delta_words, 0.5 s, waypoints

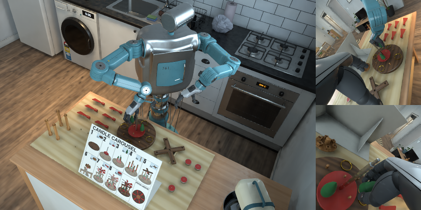R -62 1246 1109, 0 100 0, -78 0 -63, 21, tips 15 27 125, 24 63 125, 6 64 125. L 241 1083 1112, 0 100 0, 93 0 36, 96, tips 15 12 123, 21 -106 124, 4 -106 125. Base. Camera 2264, 5 70 71, 100 -8 0

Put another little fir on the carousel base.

R right 15 down 23 away 3 cw 2 close 15t501511497i499494498m500496499 L left 1 B500500500
